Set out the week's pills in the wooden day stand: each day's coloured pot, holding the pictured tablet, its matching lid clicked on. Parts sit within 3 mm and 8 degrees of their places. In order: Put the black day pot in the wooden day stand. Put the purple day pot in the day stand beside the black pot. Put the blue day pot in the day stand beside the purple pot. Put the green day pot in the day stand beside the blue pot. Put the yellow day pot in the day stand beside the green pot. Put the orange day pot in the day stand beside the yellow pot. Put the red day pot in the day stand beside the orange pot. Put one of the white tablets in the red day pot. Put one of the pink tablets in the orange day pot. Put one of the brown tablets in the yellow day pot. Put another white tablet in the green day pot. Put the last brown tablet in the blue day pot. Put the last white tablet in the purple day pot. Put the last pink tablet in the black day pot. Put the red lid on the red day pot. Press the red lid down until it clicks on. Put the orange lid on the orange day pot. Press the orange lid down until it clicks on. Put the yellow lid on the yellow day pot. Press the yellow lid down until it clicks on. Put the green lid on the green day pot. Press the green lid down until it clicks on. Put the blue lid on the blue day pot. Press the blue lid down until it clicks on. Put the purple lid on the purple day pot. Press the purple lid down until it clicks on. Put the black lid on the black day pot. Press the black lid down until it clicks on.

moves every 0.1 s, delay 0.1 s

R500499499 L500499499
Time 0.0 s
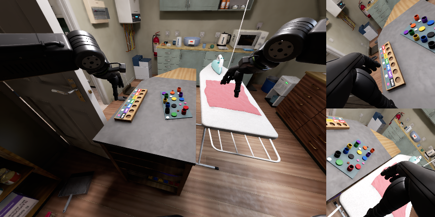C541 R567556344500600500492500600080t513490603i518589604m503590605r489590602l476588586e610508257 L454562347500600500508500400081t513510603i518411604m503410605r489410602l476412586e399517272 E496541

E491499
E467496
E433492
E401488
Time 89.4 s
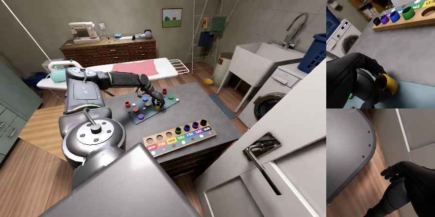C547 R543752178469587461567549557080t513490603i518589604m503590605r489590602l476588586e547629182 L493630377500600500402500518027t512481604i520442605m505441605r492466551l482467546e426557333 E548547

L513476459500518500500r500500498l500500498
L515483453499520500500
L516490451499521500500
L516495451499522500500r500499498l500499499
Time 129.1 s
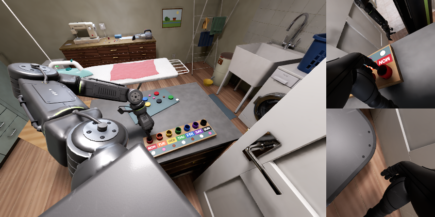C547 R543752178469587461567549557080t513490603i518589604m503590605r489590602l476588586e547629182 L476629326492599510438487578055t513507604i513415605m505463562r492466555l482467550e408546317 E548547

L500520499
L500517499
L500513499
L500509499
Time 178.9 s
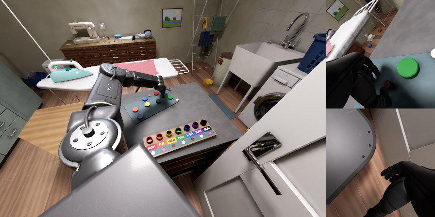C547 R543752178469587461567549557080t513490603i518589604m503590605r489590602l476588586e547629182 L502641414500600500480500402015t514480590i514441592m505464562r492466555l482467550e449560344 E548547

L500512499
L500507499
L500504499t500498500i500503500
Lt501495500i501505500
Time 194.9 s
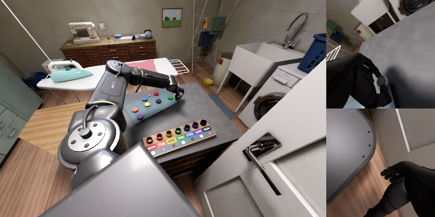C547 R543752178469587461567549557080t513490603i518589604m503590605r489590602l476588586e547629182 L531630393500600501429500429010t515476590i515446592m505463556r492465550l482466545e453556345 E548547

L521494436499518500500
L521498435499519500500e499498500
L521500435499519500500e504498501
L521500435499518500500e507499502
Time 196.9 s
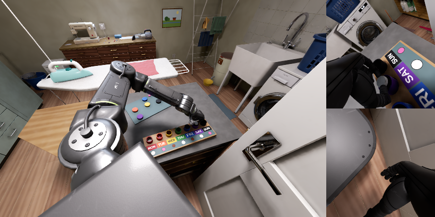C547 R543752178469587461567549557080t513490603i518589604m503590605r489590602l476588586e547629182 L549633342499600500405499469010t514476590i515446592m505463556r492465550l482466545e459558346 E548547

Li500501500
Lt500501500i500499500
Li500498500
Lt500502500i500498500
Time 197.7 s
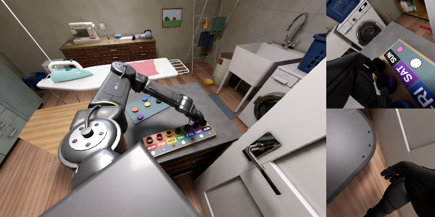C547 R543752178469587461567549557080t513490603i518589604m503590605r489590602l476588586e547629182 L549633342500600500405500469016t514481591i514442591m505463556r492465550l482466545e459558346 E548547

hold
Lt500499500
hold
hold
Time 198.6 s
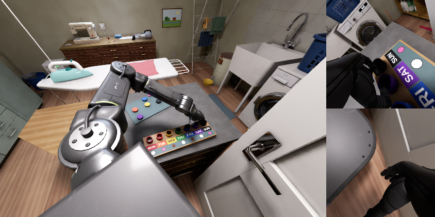C547 R543752178469587461567549557080t513490603i518589604m503590605r489590602l476588586e547629182 L549632343500600500405500468017t514480590i514440592m505463556r492465550l482466545e459557346 E548547

L511483527501488500500m500500504l501501503
L514488535501485500500m500500504r500500502e515494502
L515493537501485500500l500501502e517496502
L514497534500487499500i500501500r500500502e517498501
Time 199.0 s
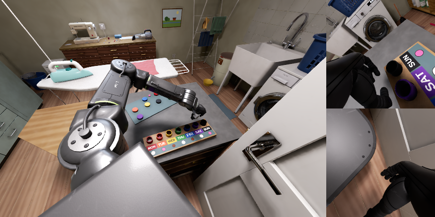C547 R543752178469587461567549557080t513490603i518589604m503590605r489590602l476588586e547629182 L553627352499600500411499455016t514480590i514440591m505463561r492466552l482467548e463555347 E548547

L510498525500491499500l500500502
L506499517r500500502
L503499509501497500500m500500501
hold
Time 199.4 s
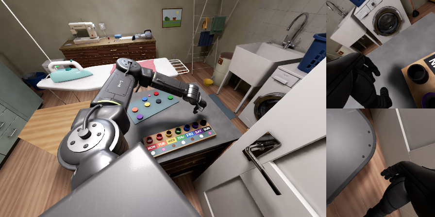C547 R543752178469587461567549557080t513490603i518589604m503590605r489590602l476588586e547629182 L556626362500600500416500445016t514480590i514441591m505463562r492466555l482467550e466555347 E548547

Lr500501501
hold
hold
L498496496500500501500t499506500i499494500
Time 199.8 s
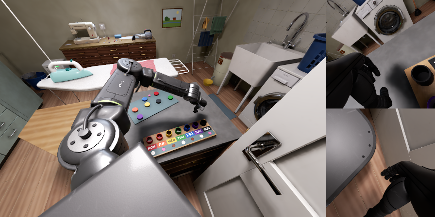C547 R543752178469587461567549557080t513490603i518589604m503590605r489590602l476588586e547629182 L556626362500600500417500445016t514480590i514441591m505463563r492466556l482467550e466555347 E548547

L497494493499500501500t499511501i499489501
L494494488499499502500t499515507i499484508
L491496484498499502500t500515511i499483513
L489497481499499502500t500516512i500487512
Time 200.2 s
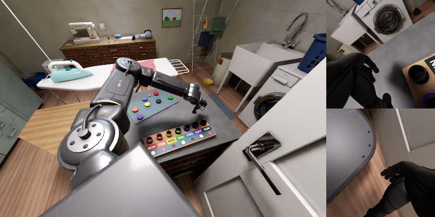C547 R543752178469587461566549557080t513490603i518589604m503590605r489590602l476588586e547629182 L554625359498600499417498444039t513495597i512423600m505463563r492467556l482467550e465555347 E548547

L488498479498498502500t502511507
L488499479499498502500t500505503i500497501
L488499479498498502500t499502500
L488499479498498502500t499501500
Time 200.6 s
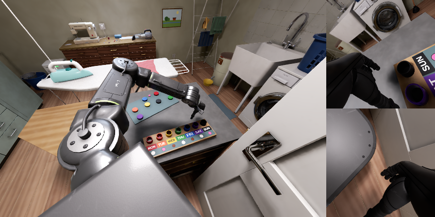C547 R543752178469587461566549557080t513490603i518589604m503590605r489590602l476588586e547629182 L550625351496600497419495442055t513506604i512415605m505463563r492467556l482467550e462555347 E548547

L488499479498498503500
L488500479e497497500
L489500479499498502500
L489500479498498502500
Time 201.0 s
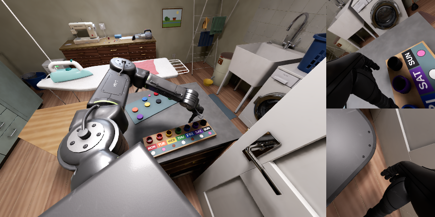C547 R543752178469587461566549557080t513490603i518589604m503590605r489590602l476588586e547629182 L546625344493600495420492441056t513507604i512415605m505463563r492467556l482467550e460554347 E548547

L489500479498498502500
L488501480498498503500
L488502480
L491503483498499502500
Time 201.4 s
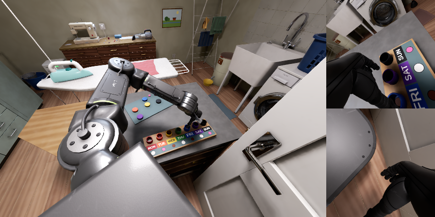C547 R543752178469587461567549557080t513490603i518589604m503590605r489590602l476588586e547629182 L542625337491599493422488439056t513507604i512415605m505463563r492467556l482467550e458555346 E548547

L493506488498499502500
L496513493
L498519496
L499520498
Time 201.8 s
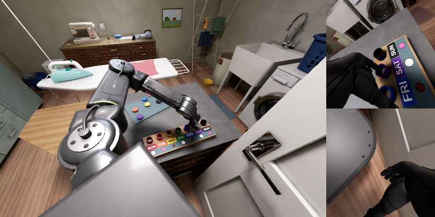C547 R543752178469587461567549557080t513490603i518589604m503590605r489590602l476588586e547629182 L541630334489599491422486438056t513507604i512415605m505463563r492467556l482467550e459557346 E548547

L499518499
L499513499
L500509499
L500504499
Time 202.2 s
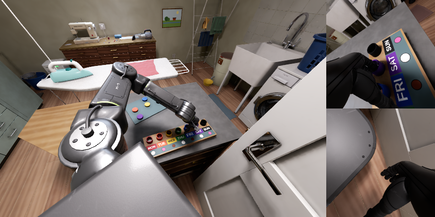C547 R543752178469587461567549557080t513490603i518589604m503590605r489590602l476588586e547629182 L540635334489599491422486438056t513507604i512415605m505463563r492467556l482467550e460559346 E548547

L499502499
L498501499
L498500499i501500500
L498497499
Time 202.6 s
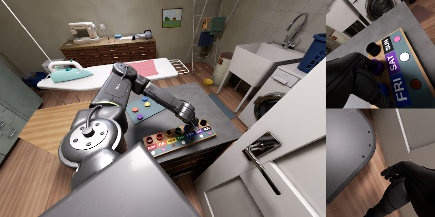C547 R543752178469587461566549557080t513490603i518589604m503590605r489590602l476588586e547629182 L540635335490599491422486438056t513507604i512414605m505463563r492467556l482467550e460560346 E548547

L498493499
L499487499e499491500
Re501500499 L500482500
L500478500
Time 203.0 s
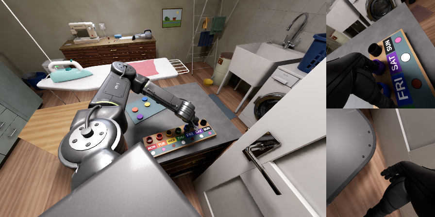C547 R543752178469587461566549557080t513490603i518589604m503590605r489590602l476588586e547629182 L540632334489599491422486438054t513507604i513417606m505463563r492467556l482467550e459557346 E548547

L500478500
L500483503501499499500
L501489509503497497500
L504495520504493496500
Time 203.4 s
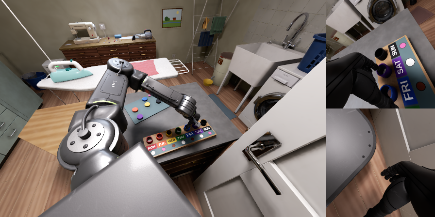C547 R543752178469587461567549557080t513490603i518589604m503590605r489590602l476588586e547629182 L540625336491599492423488437054t513507604i513417606m505463563r492467556l482467550e457555346 E548547

L506497532504489496500
L508498542504485496500
L509499547504482496500
L509499546505482496500
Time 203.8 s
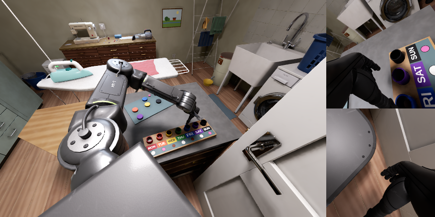C547 R543752178469587461567549557080t513490603i518589604m503590605r489590602l476588586e547629182 L543625349496600496434494425054t513507604i513417606m505463563r492467556l482467550e458556346 E548547

L508499542505484497500e512500502
L506499532504488498500e511498501
L504499522503492499500
L502498511
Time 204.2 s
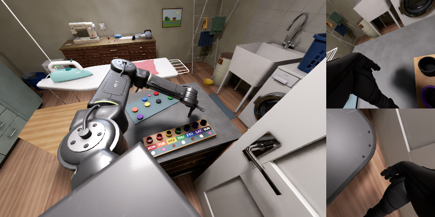C547 R543752178469587461567549557080t513490603i518589604m503590605r489590602l476588586e547629182 L545625362499600500447499415054t513507604i513417606m505463563r492467556l482467550e461556347 E548547

hold
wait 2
L500500499
hold
L500499497499500500500
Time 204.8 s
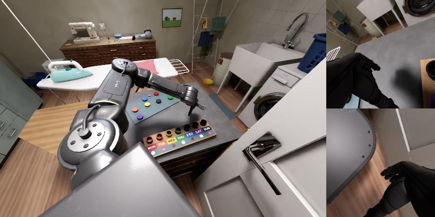C547 R543752178469587461567549557080t513490603i518589604m503590605r489590602l476588586e547629182 L546625363500600500448500415054t513507604i513417606m505463563r492467556l482467550e462556347 E548547

L499498492498501501500
L498498483497502502500
L496499471496504502500
L494499459496507502500
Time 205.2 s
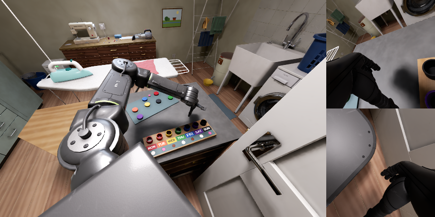C547 R543752178469587461567549557080t513490603i518589604m503590605r489590602l476588586e547629182 L545625360498600498446497416054t513507604i513417606m505463563r492467556l482467550e461555347 E548547

L492499448496509503500
L492500445496510503500
L493501448496509503500e504499500
L495503458496507503500
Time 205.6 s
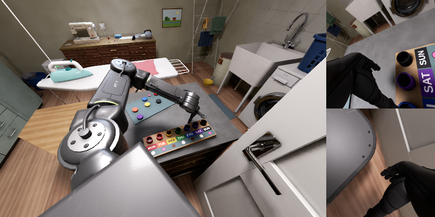C547 R543752178469587461567549557080t513490603i518589604m503590605r489590602l476588586e547629182 L543625341494600493437491423054t513507604i513417606m505463563r492467556l482467550e461556347 E548547

L496505471496505503500
L498510484497503503500
L498517492
L499520497
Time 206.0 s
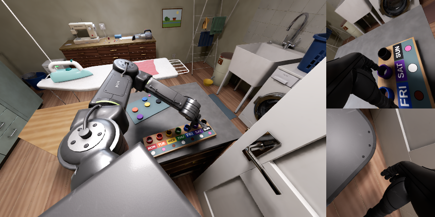C547 R543752178469587461566549557080t513490603i518589604m503590605r489590602l476588586e547629182 L542627333491599490434487426054t513507604i513417606m505463563r492467556l482467550e463557347 E548547

L499520498
L500515499
L500511499
L500507500
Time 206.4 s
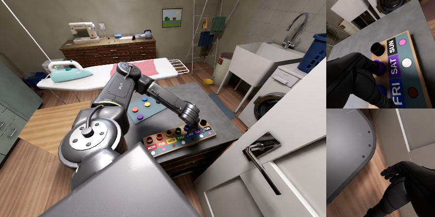C547 R543752178469587461566549557080t513490603i518589604m503590605r489590602l476588586e547629182 L542634333491599490434486426054t513507604i513417606m505463563r492467556l482467550e464560347 E548547

hold
L500501501
Li500497499
L499499501i499497499
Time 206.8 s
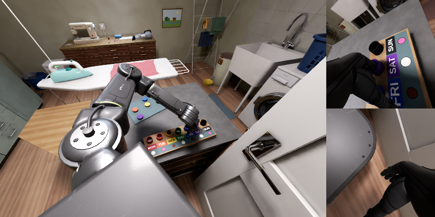C547 R543752178469587461566549557080t513490603i518589604m503590605r489590602l476588586e547629182 L542635333491599490434487426055t513507604i513416606m505463563r492467556l482467550e465560347 E548547

L499495500i499497499
L499490500i500497499
L500485500
L500480499i501500500
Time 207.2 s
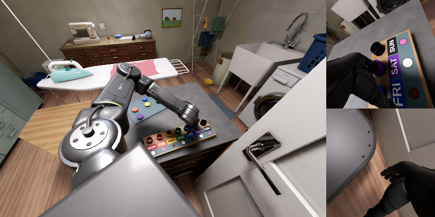C547 R543752178469587461566549557080t513490603i518589604m503590605r489590602l476588586e547629182 L542632333491599490434486426056t513507604i513414605m505463563r492467556l482467550e463559347 E548547

L500477499e497487501
L500479502501499499500
L499486506502498498500i500499500
L499493515503495497500
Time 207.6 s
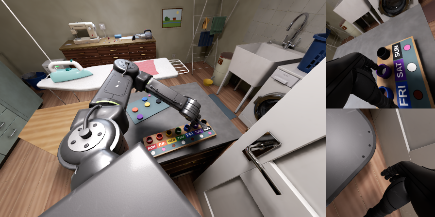C547 R543752178469587461567549557080t513490603i518589604m503590605r489590602l476588586e547629182 L542625335492599491435488425055t513507604i513416605m505463563r492467556l482467550e462556347 E548547

L499496526504491497500
L499498537505487497500
L499499545505483497500
L499499547505481497500
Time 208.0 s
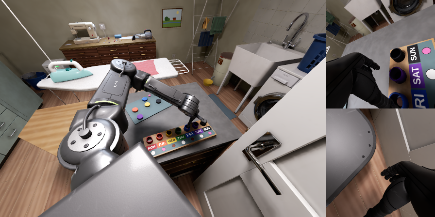C547 R543752178469587461567549557080t513490603i518589604m503590605r489590602l476588586e547629182 L542625346496600495445494416055t513507604i513415605m505463563r492467556l482467550e460556347 E548547

L499499545505482497500
L499499538505486498500
L499499527504491499500e504498501
L500499516502495499500
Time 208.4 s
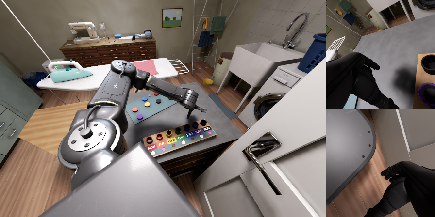C547 R543752178469587461567549557080t513490603i518589604m503590605r489590602l476588586e547629182 L541625361499600500462499408055t513507604i513415605m505463563r492467556l482467550e460557347 E548547

L500499507
hold
hold
hold
L500499495499501501500
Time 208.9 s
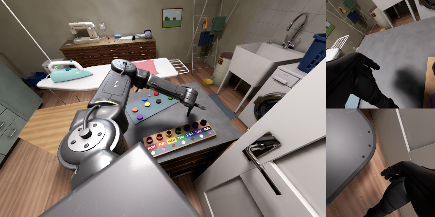C547 R543752178469587461567549557080t513490603i518589604m503590605r489590602l476588586e547629182 L541625362500600500463500407055t513507604i513415605m505463563r492467556l482467550e461556347 E548547

L500498488498503501500
L500498477496507502500
L500499466496511502500
L500499455496516502500
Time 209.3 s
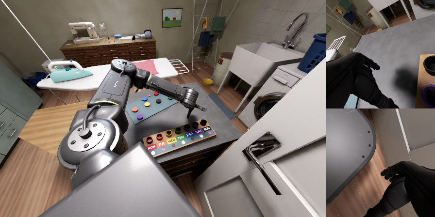C547 R543752178469587461567549557080t513490603i518589604m503590605r489590602l476588586e547629182 L542625356498600496457496410055t513507604i513415605m505463563r492467556l482467550e460556347 E548547

L500499449496519502500
L500500450496518503500
L500502455496516503500e507498501
L500505466496512503500
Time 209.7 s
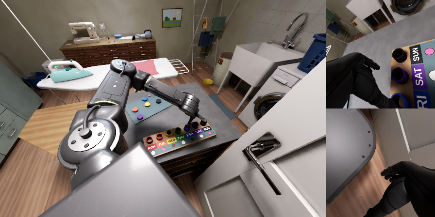C547 R543752178469587461566549557080t513490603i518589604m503590605r489590602l476588586e547629182 L542625339494600493439491421055t513507604i513415605m505463563r492467556l482467550e461556347 E548547

L500507478496507503500
L500513488497503502500
L500519495
L499520498
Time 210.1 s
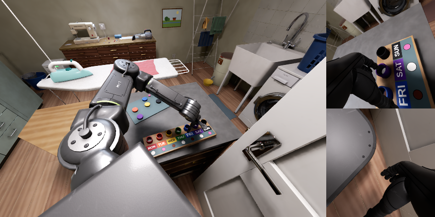C547 R543752178469587461566549557080t513490603i518589604m503590605r489590602l476588586e547629182 L542630333490599490434486426055t513507604i513415605m505463563r492467556l482467550e463557347 E548547

L499518499
L499513499
L500509499
hold
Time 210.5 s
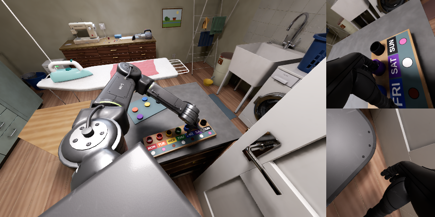C547 R543752178469587461567549557080t513490603i518589604m503590605r489590602l476588586e547629182 L542635333491599490434486426055t513507604i513415605m505463563r492467556l482467550e464560347 E548547

L499502498
hold
L499500497
L499497498i500501500
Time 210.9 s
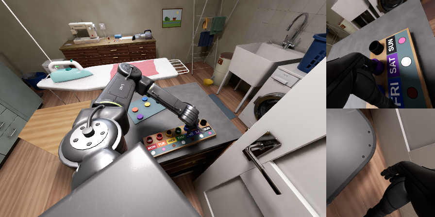C547 R543752178469587461566549557080t513490603i518589604m503590605r489590602l476588586e547629182 L542635333491599490434487426056t513507604i513414605m505463563r492467556l482467550e464560347 E548547

L499493498
L500487499
L500482499
L500479499
